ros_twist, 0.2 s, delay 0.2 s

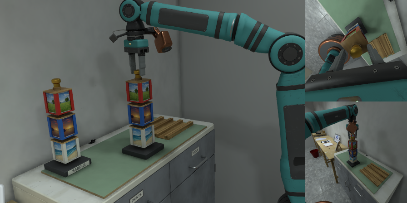R 650 -60 344, 0 0 -100, 72 -69 0, 60. Camera 311 1012 520, 25 -93 -26, -97 -24 -6

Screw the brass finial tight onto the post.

twist: {linear: {x: -0.051, y: 0.003, z: 0.095}, angular: {x: 0.00, y: 0.01, z: 0.24}}
gripper: {position: 0.060}
